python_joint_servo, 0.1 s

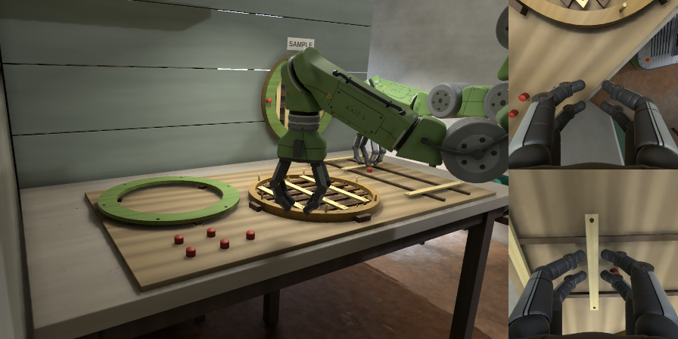R joints 62 2 73 24 137 123 -50, 313 -625 40, 0 0 -100, -58 82 1, 22, tips 18 -19 147, 18 19 146, -18 19 147, -18 -19 146. L joints -21 41 4 73 108 161 115, 587 4 91, 0 0 -100, -97 25 0, 24, tips 18 20 147, 18 -20 146, -18 -19 146, -18 20 146. Torso joints 671. Base. Camera 636 739 350, 6 -97 -25, -100 -7 3
right.servo_j([1.074, 0.040, 1.266, 0.426, 2.393, 2.155, -0.869])
right.gripper.move(0.022)
right.move_thumb(0.018, -0.019, 0.147)
right.move_index(0.018, 0.019, 0.146)
right.move_middle(-0.018, 0.019, 0.147)
right.move_ring(-0.018, -0.019, 0.146)
left.servo_j([-0.363, 0.708, 0.068, 1.274, 1.892, 2.812, 2.000])
left.gripper.move(0.024)
left.move_thumb(0.018, 0.020, 0.147)
left.move_index(0.018, -0.020, 0.146)
left.move_middle(-0.018, -0.019, 0.146)
left.move_ring(-0.018, 0.020, 0.146)
torso.move(0.671)
base.move(0.000, 0.000, 0.000)

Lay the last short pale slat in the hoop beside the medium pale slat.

right.servo_j([1.073, 0.039, 1.244, 0.435, 2.407, 2.133, -0.856])
right.move_thumb(0.018, -0.018, 0.146)
right.move_middle(-0.018, 0.019, 0.146)
left.move_index(0.018, -0.019, 0.146)
